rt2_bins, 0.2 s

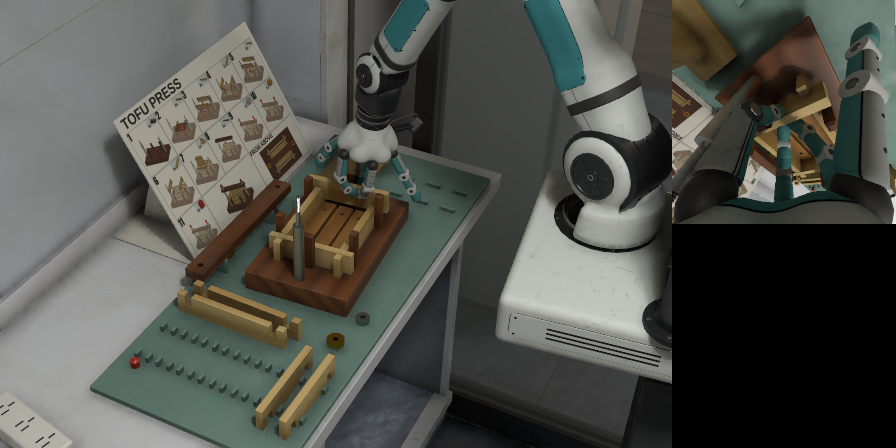R 503 -200 873, 15 -1 -99, 5 100 -1, 8, tips 0 -12 146, 100 -32 140, 7 9 145, -7 9 145, -89 -29 145. Base. Camera 10 1234 1960, 28 -74 -61, -94 -35 0

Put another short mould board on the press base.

0 128 128 126 129 127 128 246 128 128 128 128 128 128 128 128 128 128 128 128 128 128 128 128 128 128
